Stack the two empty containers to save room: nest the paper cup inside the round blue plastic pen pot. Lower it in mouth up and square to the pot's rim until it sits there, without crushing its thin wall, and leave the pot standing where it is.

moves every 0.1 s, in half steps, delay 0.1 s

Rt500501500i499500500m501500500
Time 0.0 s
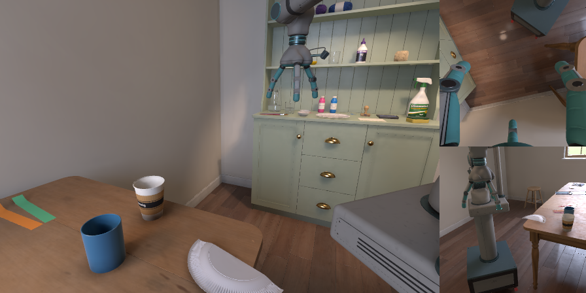C516 R573515474500600500405500468184t500394679i591553679m409553679e602435371

R487502493t500512500i490494500m510494500
R469506480
R446510466t500510499i491495499m509495499
R427512457t500507499i491495499m509495499
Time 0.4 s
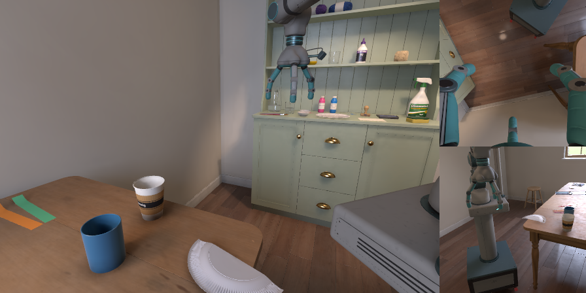C516 R566516469500600500405500468167t500407679i581547679m419547679e601434369

R414512450t500506500i490495500m510494500
R410514446t500506500i490494500m510494500
R408514444t500506500i489494500m511494500
R408516444t500507500i490494500m510494500
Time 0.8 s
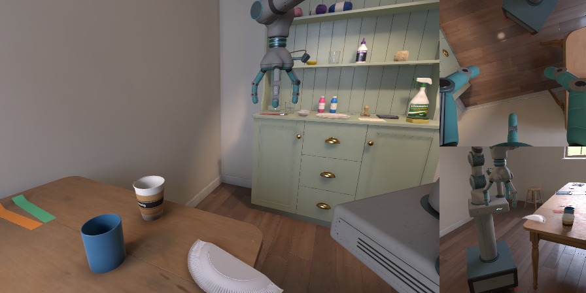C516 R546519457501600500405501468142t500415679i568540679m432539679e597433364

R408516446t500508500i491495500m504497500
R408516446t500509500i496497500m504497500
R408516444t500509500i497498500m504498500
R408516444t500505500i499499500m501500500
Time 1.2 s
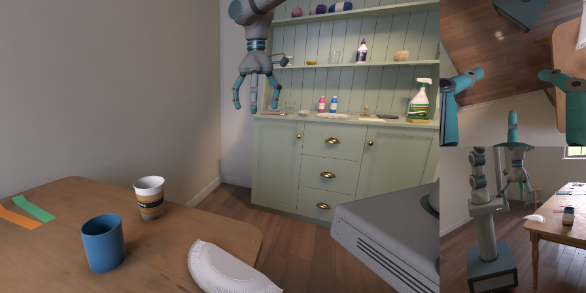C516 R526523445501600500405501468124t500426679i561535679m438535679e591434361

R408518446t500504500i489494499m510495499
R408520446i499500500m501499500
R408520446t500503500i502501500
R408522444
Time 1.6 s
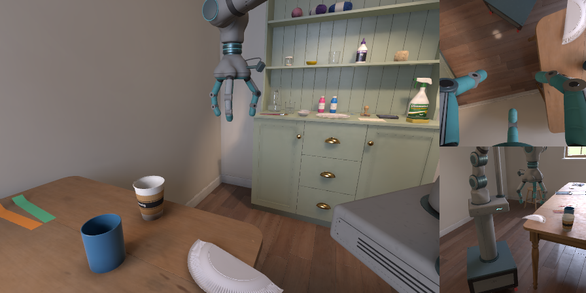C516 R506527432501600500405501468116t500430679i557533679m442533679e583437360

R408524446
R410526446
R410528446
R410528446
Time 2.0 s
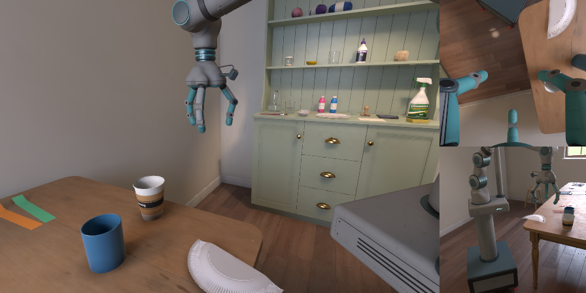C516 R486533419501600500405501468118t500431679i559534679m441534679e572443359

R412532448
R412536448
R414542448
R416546450
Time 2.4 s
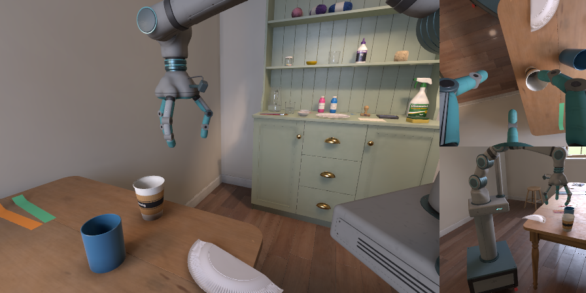C516 R466541407501600500405501468118t500431679i559534679m441534679e559452357

R425548455
R437546462
R452540473
R469532482
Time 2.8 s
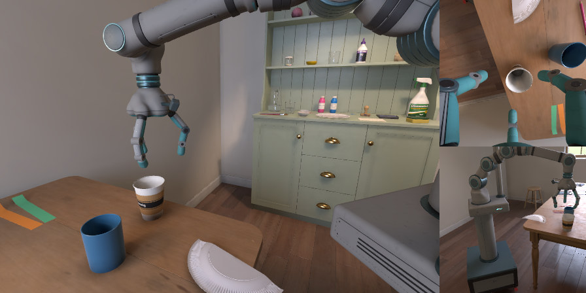C516 R452551398501600500405501468118t500431679i559534679m441534679e548463355

R483518491
R494506496
hold
hold
R500502502t500501500i499499500m501500500
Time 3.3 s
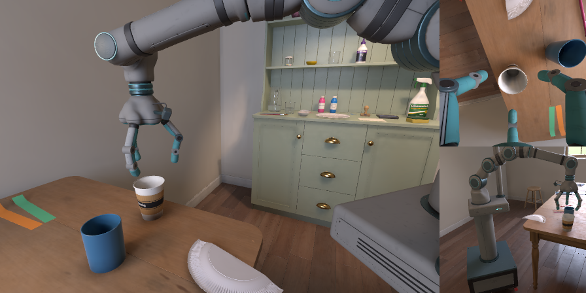C516 R450554397500600500405500468118t500431679i559534679m441534679e547465354

R496514504t500505500i495497500m505498500
R492528507
R491542509t500505500i495498500m504498500
R489548511t500505500i496498500m504497500
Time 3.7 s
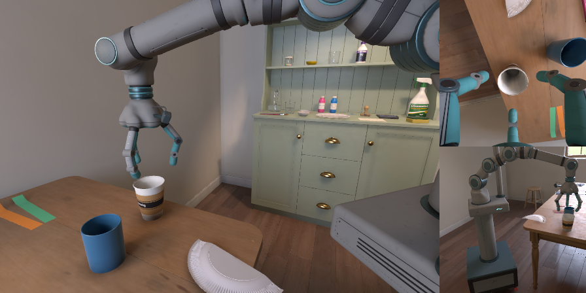C516 R449558398500600500405500468109t500435679i555532679m445532679e545468355

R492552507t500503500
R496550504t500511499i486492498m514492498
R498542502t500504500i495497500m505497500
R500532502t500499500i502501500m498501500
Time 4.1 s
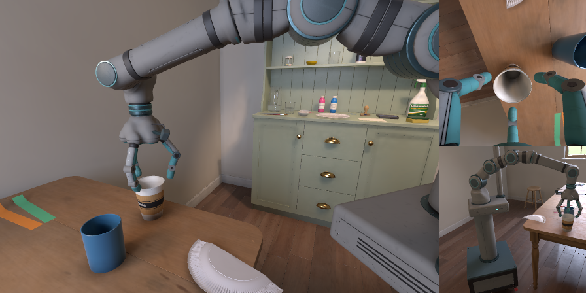C516 R447569399500600500405500468090t500444678i547527678m453527678e542473356

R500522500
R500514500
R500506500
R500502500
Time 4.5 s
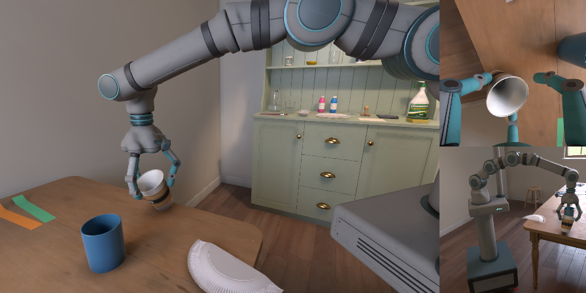C516 R447574399500600500405500468099t500440679i551530678m449529678e541475357

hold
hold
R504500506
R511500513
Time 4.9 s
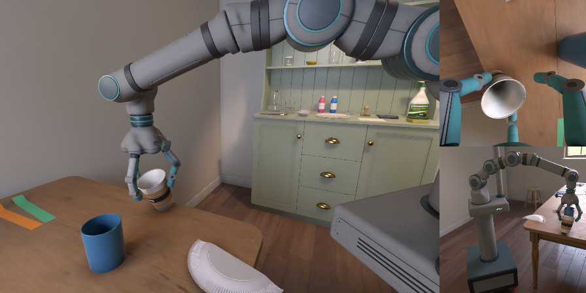C516 R448574400500600500405500468100t500440679i552530678m448530678e542474357

R515498519
R517500521
R517500521
R516498523
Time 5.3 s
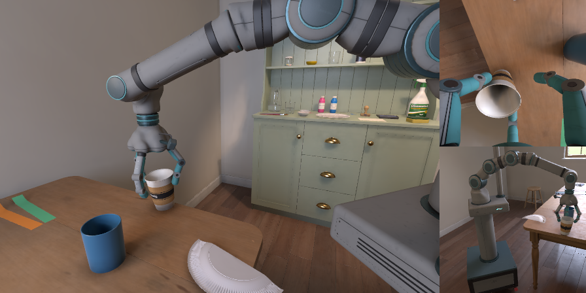C516 R451574404500600500405500468100t500440679i552530678m448530678e543473359

R511498521
R509500517
hold
R502500502
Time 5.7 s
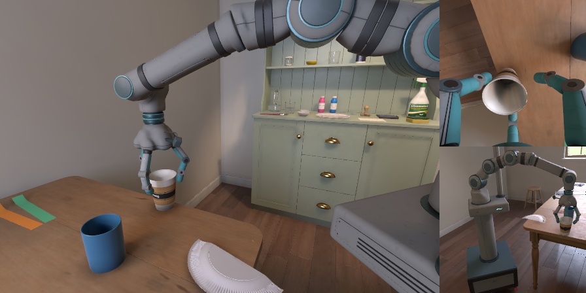C516 R453574408500600500405500468100t500440679i552530678m448530678e544472360

hold
hold
R503498512t500498500i502501500m498501500
R506498524
R508498522
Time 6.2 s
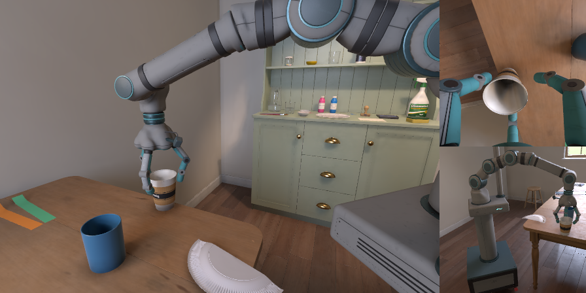C516 R453574410500600500405500468101t500439679i552530678m448530678e544473362

R505498514
hold
hold
hold
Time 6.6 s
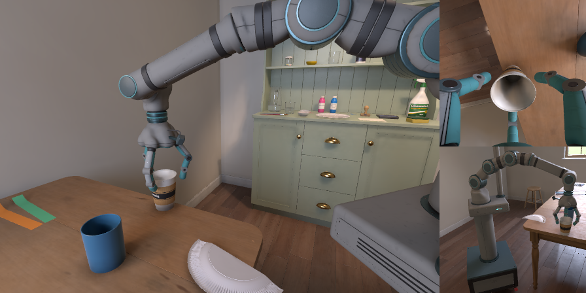C516 R454574412500600500405500468103t500439679i553531678m447531678e544473362

R500498500t500505500i496498500m504498500
hold
Rt500505500i496498500m504498500
Rt500505500i496498500m504498500
Rt500505500i496497500m504498500
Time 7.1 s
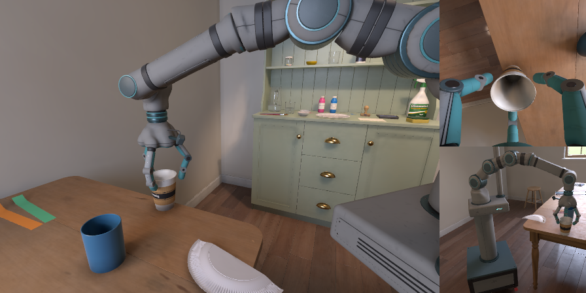C516 R454573412500600500405500468094t500444679i549529678m450529678e544473362

Rt500505500m504498500
Rt500505500i496498500m504498500
Rt500505500i496498500m504498500
Rt500505500m504498500
